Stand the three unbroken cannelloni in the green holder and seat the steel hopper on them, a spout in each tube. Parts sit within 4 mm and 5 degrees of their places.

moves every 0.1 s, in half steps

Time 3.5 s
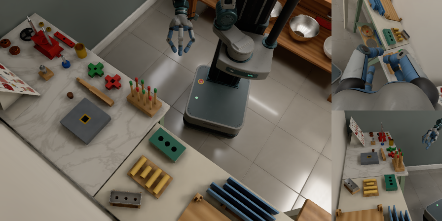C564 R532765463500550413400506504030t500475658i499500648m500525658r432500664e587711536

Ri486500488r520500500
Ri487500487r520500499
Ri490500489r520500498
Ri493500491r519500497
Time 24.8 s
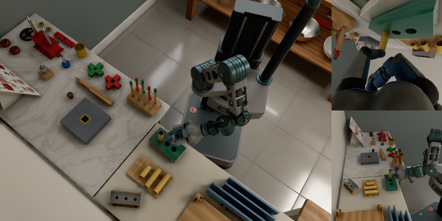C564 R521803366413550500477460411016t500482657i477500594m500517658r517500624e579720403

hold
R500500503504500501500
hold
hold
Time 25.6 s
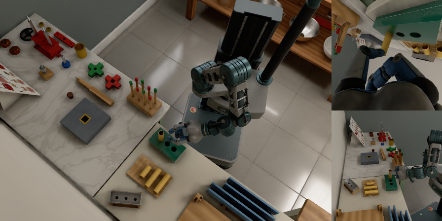C564 R522803368412548502480467408021t500479657i477500594m500519658r517500624e580721401

Rm500502500
Rm500502500
Rm500502500
Rm500502500
Rm500502500
Rm500503500
Rm500502500
hold
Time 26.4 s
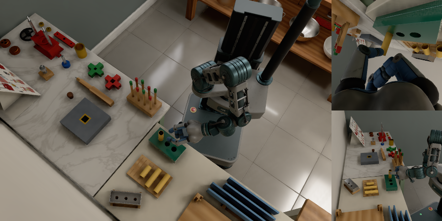C564 R522803368412548502480467408029t500476657i477500594m500524658r517500624e580721401

R503500500
R511494500
R523488499
R534480499
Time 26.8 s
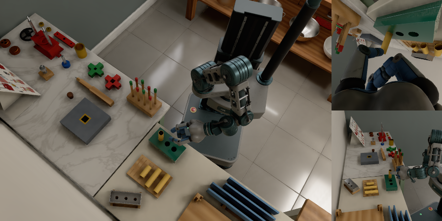C564 R525802368412548502480467408029t500476657i477500594m500524658r517500624e581720402

R541478498499500499500
R535482486487504496500
R523490475474510492500
R509500464459516486500
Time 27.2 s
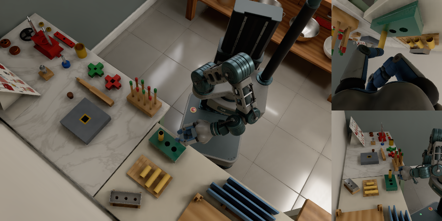C564 R531798365414550500476459412029t500476657i477500594m500524658r517500624e582718404

R500506456447520480500
R492510448439526475500
R486514442434530471500
R477520440433534466500
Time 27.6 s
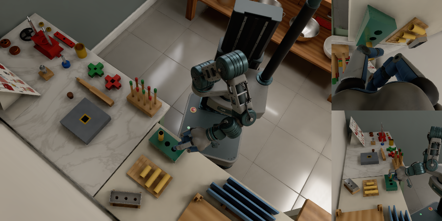C564 R530801352424565490448432448029t500476657i477500594m500524658r517500624e576717407

R473524436434536465500
R470526433438538463500
R467526433440540462500
R466526434442542459500
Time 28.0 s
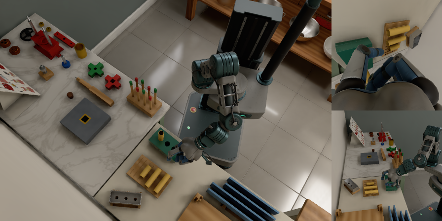C564 R524807338439576479422437498029t500476657i477500594m500524658r517500624e569719407

R466528437445544456500
R466526440449544455500
R467524447454544453500
R471522456461542457500
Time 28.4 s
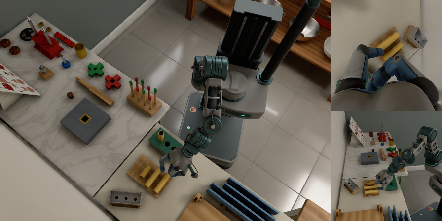C564 R518813325456584468414472543029t500476657i477500594m500524658r517500624e561722405

R476518461469536463500
R484514471478524471500
R488510483485516481500
R496504493493508490500
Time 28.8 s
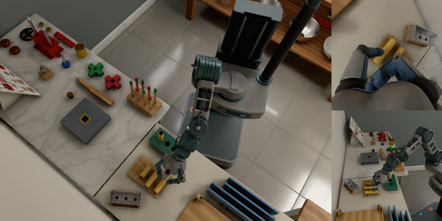C564 R514815320466586463420494560029t500476657i477500594m500524658r517500624e555724404

R500502497
hold
hold
R499514501
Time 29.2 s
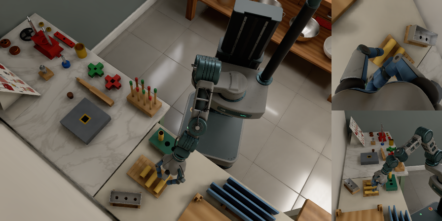C564 R515816320466586463420495560029t500476657i477500594m500524658r517500624e554724404

R501526501
R501534501
R500530500
R500526500e499516499
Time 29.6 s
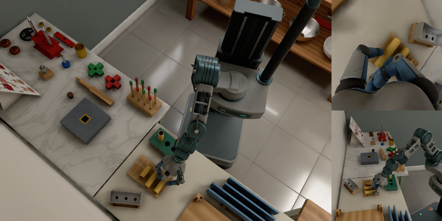C564 R515822320466587463420495560029t500476657i477500594m500524658r517500624e554726402

R500520500e498516496
R500510500
hold
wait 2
Rt500503501m500498501
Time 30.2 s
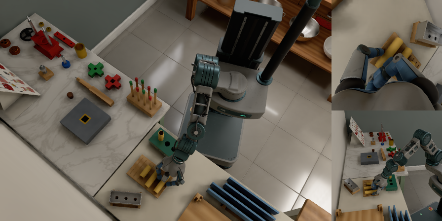C564 R515824320466586463420495560029t500476657i477500594m500524658r517500624e554728401

hold
Rt500503501
Rt500504500m500497500
Rt500503499m500496499
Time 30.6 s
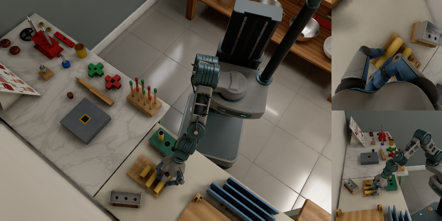C564 R515824320466586463420495560024t500480659i477500594m500522659r517500624e554728401

hold
Rt500503499m500496499
Rt500504498m500496499
Rt500506498m500495499
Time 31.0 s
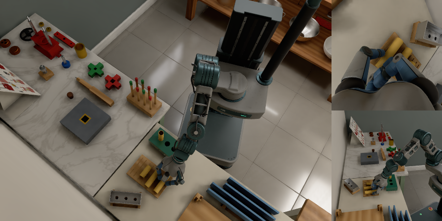C564 R515824320466586463420495560021t500481658i477500594m500521659r517500624e554728401

Rt500506497m500495498
Rt500506497
hold
R500498500
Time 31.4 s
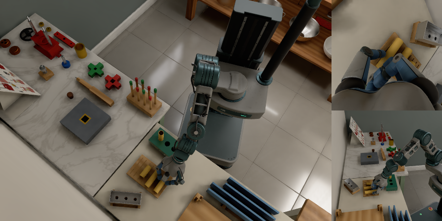C564 R515824320466586463420495560020t500483657i477500594m500522659r517500624e554728401

R500490500
R500480503
R503472511506492508500
R505468524512482519500
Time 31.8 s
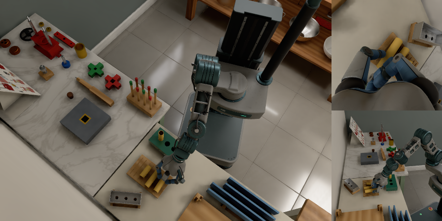C564 R515821321465586463419492558020t500484657i477500594m500523659r517500624e554726403

R509466534522470529500
R508466544531462537500
R510468551539458543500
R511470555546454547500
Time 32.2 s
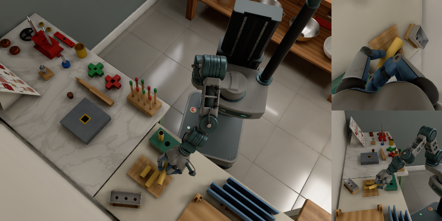C564 R516813330452582470413461531020t500484657i477500594m500523659r517500624e560722407

R511472561551454545500
R513474565554456545500
R513476568556458542500
R513478568560458541500
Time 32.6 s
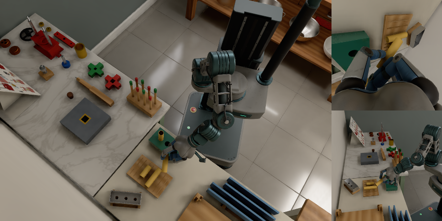C564 R518808342437575479426434490020t500484657i477500594m500523659r517500624e567718409

R512484566563462538500
R512488566567464536500
R511490561570468534500
R510492556569472529500
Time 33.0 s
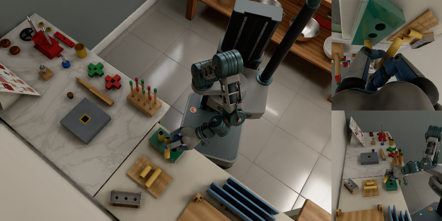C564 R520804358421561492458437435020t500484657i477500594m500523659r517500624e573718407

R508496546561476525500
R507500539554480521500e530518474
R505502530541488514500
R503502520527494509500
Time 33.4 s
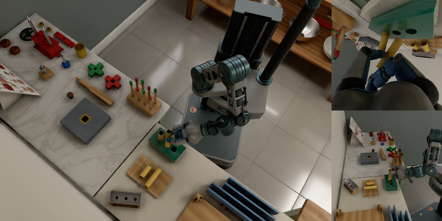C564 R521803367413549501478463410020t500484657i477500594m500523659r517500624e579720402

hold
R501500501504500501500
hold
hold
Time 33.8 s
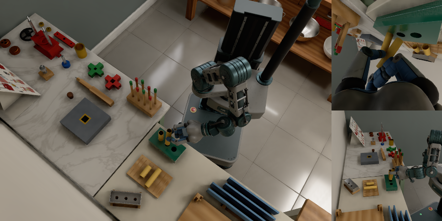C564 R522803368412548503479468408020t500484657i477500594m500523659r517500624e580721401

R500510503494500503500
R500520503490500505500
R500522503492500503500
R501516501
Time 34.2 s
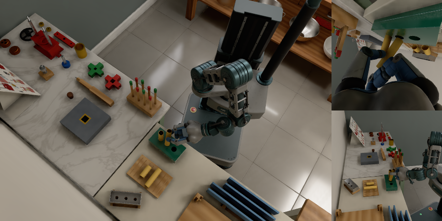C564 R522806368411546501480463409020t500484657i477500594m500523659r517500624e582723400

R502510504501500499500
R502506504504500498500
R499504501508500500500
R498504496513500498500
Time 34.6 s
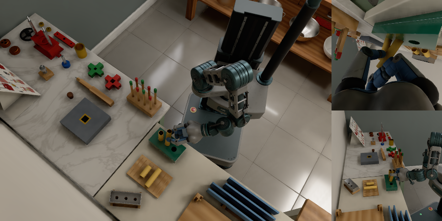C564 R522808369411546502480465408020t500484657i477500594m500523659r517500624e582723399

R498504490520500494500
R498504484525500494500
R495508482527500495500
R495512482527500495500
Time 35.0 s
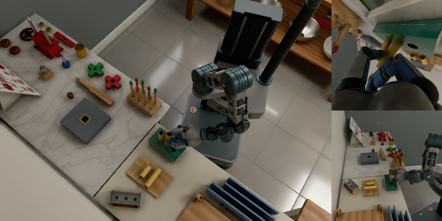C564 R521809367413548509479480404020t500484657i477500594m500523659r517500624e581724393

R497516486521500495500
R498518490515500495500
R500512494
R500506500503500500500
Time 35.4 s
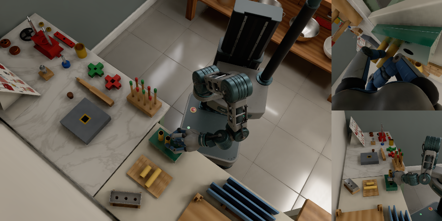C564 R521813364415549516478494403020t500484657i477500594m500523659r517500624e581727387

hold
R500500500
Rt500497500m500502500
hold
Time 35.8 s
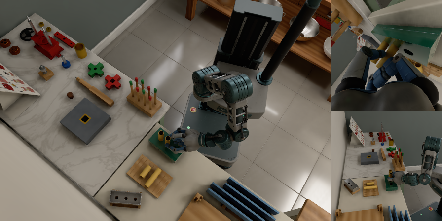C564 R521813364414549516479495402022t500483656i477500594m500524659r517500624e581727387

Rm500502500
Rt500497500m500502500
Rt500496500m500502500
Rt500495501
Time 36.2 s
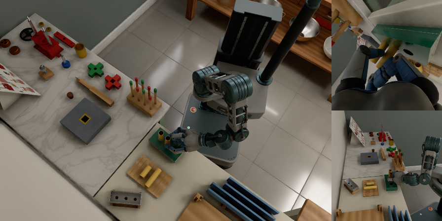C564 R521813364414549516479495402028t500479656i477500594m500526659r517500624e581727387

hold
Rm500500499
hold
Rm500499499
Rm500498499
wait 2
R511494497
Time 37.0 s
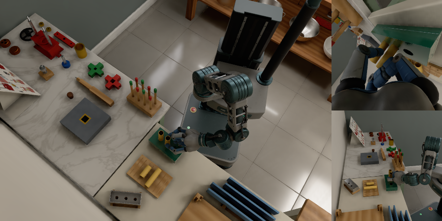C564 R521813364414549516478495402030t500476657i477500594m500525658r517500624e581727387

R524486495
R537480493
R539476490497500500500
R532478486487504499500
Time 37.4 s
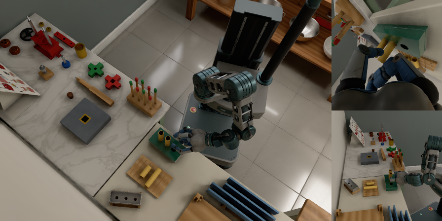C564 R528808362415550515479493403029t500476657i477500594m500524658r517500624e584725388

R522484480476508496500
R506490473462514494500
R496494469452518493500
R486498465443524490500
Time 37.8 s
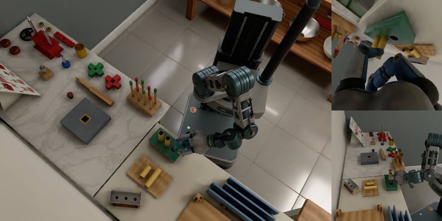C564 R530807356418557509467466412029t500476657i477500594m500524658r517500624e582723392

R481502462437526485500
R472504460432530482500e460496536
R468506458432534479500e459498538
R465508456431536476500
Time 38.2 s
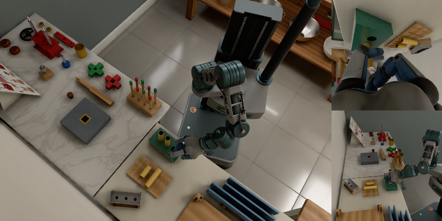C564 R524808347428569496443437448029t500476657i477500594m500524658r517500624e574722398

R462510456433538475500
R459512456436540472500
R458514457437542468500
R456514459440544465500
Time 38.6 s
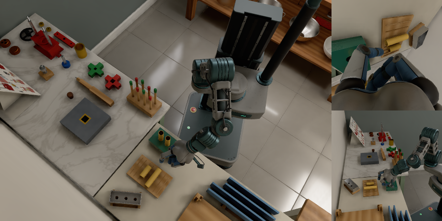C564 R516811337440578483421439500029t500476657i477500594m500524658r517500624e566721403

R457514462444544463500
R459514464448544462500
R464512468454542462500
R468510473461538466500
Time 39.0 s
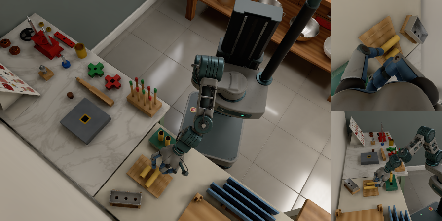C564 R508814329454584471416469544029t500476657i477500594m500524658r517500624e557723406

R473510477468532470500
R483508483477522478500
R488506492487514485500
R496502496494506492500
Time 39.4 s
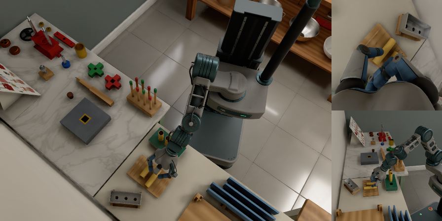C564 R505815326462586465421489560029t500476657i477500594m500524658r517500624e552724407

R499500499497502497500
R500500500
hold
R500504500
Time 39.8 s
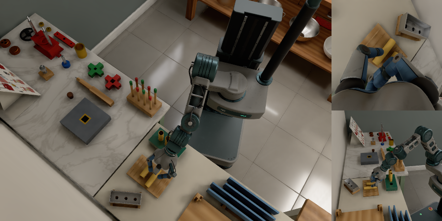C564 R504815326462585465421490560029t500476657i477500594m500524658r517500624e552724407

R500514500
R501524501e499514499
R500532500
R499532501500498500500
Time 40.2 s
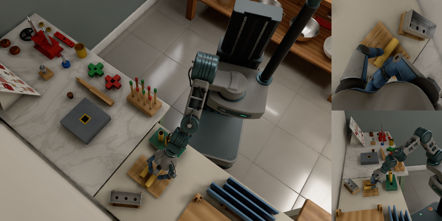C564 R505820326462586465421490560029t500476657i477500594m500524658r517500624e551727406

R500528500
R499520501
hold
R500502500
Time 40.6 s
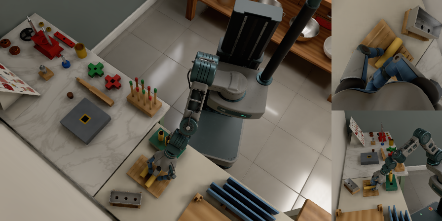C564 R505824326462586464420490560029t500476657i477500594m500524658r517500624e551728405

hold
hold
R500500500t500503501m500498501
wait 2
Rt500504500m500497500
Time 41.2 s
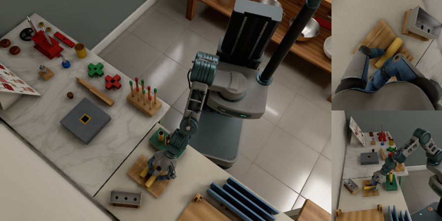C564 R505824326462586464420490560025t500478658i477500594m500523659r517500624e551728405

Rt500504499m500496499
Rt500503499m500496499
Rt500503499m500495499
Rt500504498m500495498
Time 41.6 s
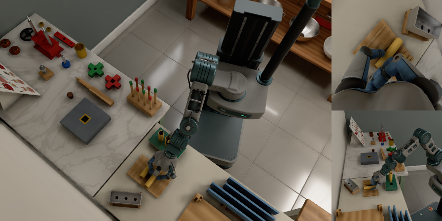C564 R505824326462586464420490560021t500481658i477500594m500521659r517500624e551728405

Rt500505498m500494498
Rt500506497
Rt500507497
Rt500507497
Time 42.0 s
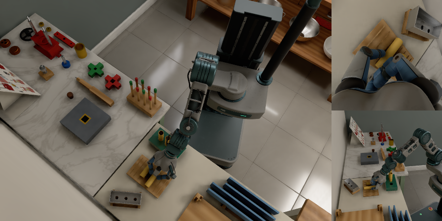C564 R505824326462586464420490560020t500482657i477500594m500521659r517500624e551728405

R500498500
R500490500
R501480501501500501500
R507472507507492510500
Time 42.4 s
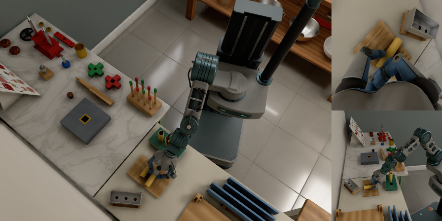C564 R504822326462585465420489560020t500483657i477500594m500522659r517500624e551727405

R516472515515482517500
R523470522523472528500
R529470528531464535500
R535470533539458540500
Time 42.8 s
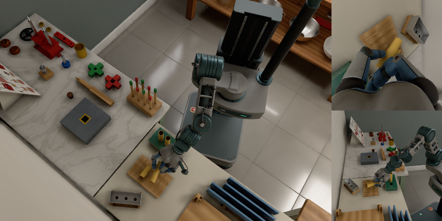C564 R509815331453583469415466540020t500484657i477500594m500522659r517500624e557723408

R538470539546454544500
R542472540552454544500
R542474543556456542500
R542476546559458539500
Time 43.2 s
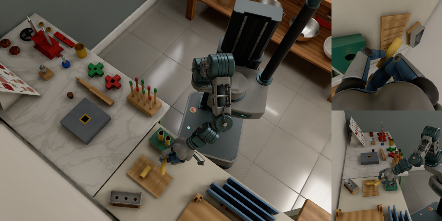C564 R517808341435573480427432487020t500484657i477500594m500522659r517500624e566720407

R542478546562460537500
R542482546565462537500
R539486543566464535500
R535488542567468531500
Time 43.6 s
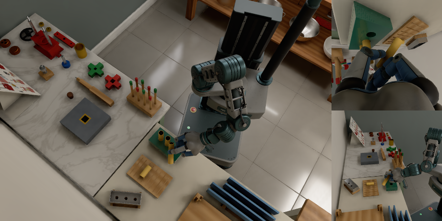C564 R525804351422562491456435439020t500484657i477500594m500522659r517500624e575719403

R529490542566472527500e543516466
R524494539560476524500e540516472
R518498533551482518500e533514476
R511500524539488512500
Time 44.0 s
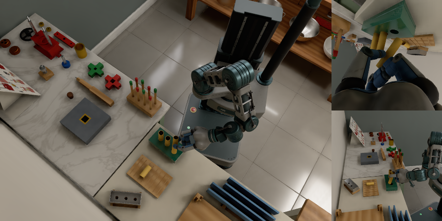C564 R530803359414551500477461411020t500484657i477500594m500522659r517500624e582722398

R505502515526492508500
R502502510514498505500
hold
hold
